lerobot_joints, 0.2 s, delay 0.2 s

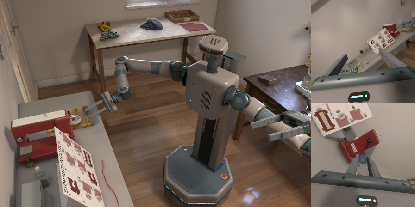R joints 73 71 -83 130 2 -70 37, 683 -418 166, 95 -21 -22, 4 -63 77, 33. L joints 36 80 28 103 -66 77 -32, 488 509 513, 81 -55 -22, -59 -70 -40, 128. Torso joints 584. Base. Camera 1283 722 1149, -58 -56 -59, -71 71 3
{"right_j1.pos": 73.0, "right_j2.pos": 71.3, "right_j3.pos": -83.4, "right_j4.pos": 129.7, "right_j5.pos": 1.9, "right_j6.pos": -70.3, "right_j7.pos": 37.0, "right_grip.pos": 26, "left_j1.pos": 35.7, "left_j2.pos": 79.9, "left_j3.pos": 27.6, "left_j4.pos": 102.6, "left_j5.pos": -66.5, "left_j6.pos": 77.3, "left_j7.pos": -31.8, "left_grip.pos": 100, "t1.pos": 583.8, "forward.pos": 0.0, "left.pos": 0.0, "turn_left.pos": 0.0}

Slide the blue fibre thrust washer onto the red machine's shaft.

{"right_j1.pos": 72.1, "right_j2.pos": 72.9, "right_j3.pos": -86.3, "right_j4.pos": 128.2, "right_j5.pos": -12.7, "right_j6.pos": -57.8, "right_j7.pos": 28.9, "right_grip.pos": 18, "left_j1.pos": 35.7, "left_j2.pos": 79.8, "left_j3.pos": 27.7, "left_j4.pos": 102.7, "left_j5.pos": -66.5, "left_j6.pos": 77.3, "left_j7.pos": -31.8, "left_grip.pos": 100, "t1.pos": 584.1, "forward.pos": -0.2, "left.pos": -0.1, "turn_left.pos": 0.0}
